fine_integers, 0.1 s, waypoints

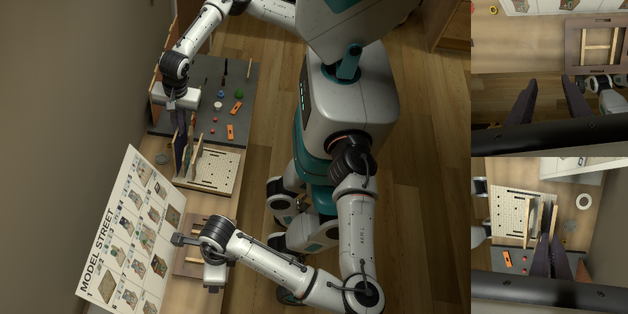R 491 -3 188, 0 0 -100, 98 -18 0, 5. L 360 440 158, 0 0 -100, 0 -100 0, 45. Base. Camera 360 806 1207, -3 -57 -82, -100 -3 6
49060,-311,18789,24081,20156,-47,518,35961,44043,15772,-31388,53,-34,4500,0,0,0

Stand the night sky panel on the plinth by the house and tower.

49093,-354,18384,24006,20222,-10,22,35946,44023,15783,-31416,-20,10,4500,0,-1,-1
